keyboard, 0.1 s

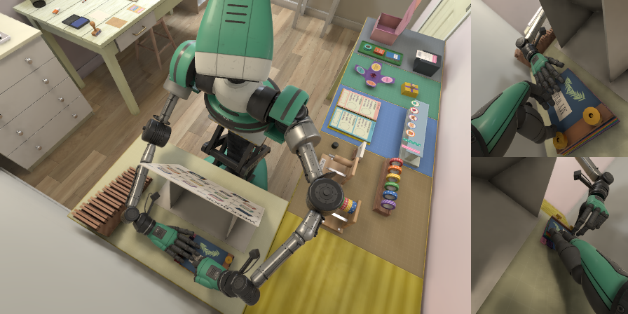R -162 966 163, 35 92 -15, 82 -38 -43, 30, tips 55 104 75, 28 144 97, 5 154 101, -17 145 97, -40 123 85. L -48 886 56, -17 98 -6, 84 11 -53, 33, tips 8 -22 124, 24 -70 125, 6 -70 125, -10 -40 66, -21 -39 60. Base. Camera 1739, 5 87 49, 100 -5 0

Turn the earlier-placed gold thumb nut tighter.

R> x15 index -1 1 -1 L> d9 s1 x6 thumb 2 3 1
